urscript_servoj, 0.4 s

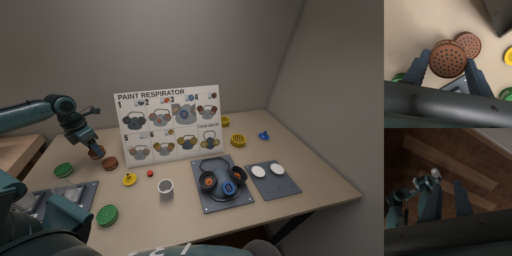R joints 100 98 -94 129 -88 96 -134, 290 -402 1004, -1 -2 -100, -24 -97 2, 19. L joints 100 100 -109 99 91 -77 -12, 330 540 921, 7 -8 -99, -20 -98 6, 55. Torso joints 413. Base. Head 23 38. Camera 108 34 1353, 72 31 -62, 39 -92 0
servoj([1.7431, 1.7059, -1.6387, 2.2592, -1.5317, 1.6835, -2.3430]) # right
rq_move(211) # right
servoj([1.7397, 1.7376, -1.9001, 1.7360, 1.5932, -1.3433, -0.2082]) # left
rq_move(128) # left
set_torso([0.413])
set_base([0.000, 0.000, 0.0000])
set_head([0.4013, 0.6717])

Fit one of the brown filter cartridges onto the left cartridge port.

servoj([1.7435, 1.8209, -1.8676, 2.0900, 1.5689, -1.3463, 0.0604]) # left
rq_move(150) # left
set_base([0.000, 0.000, 0.0001])
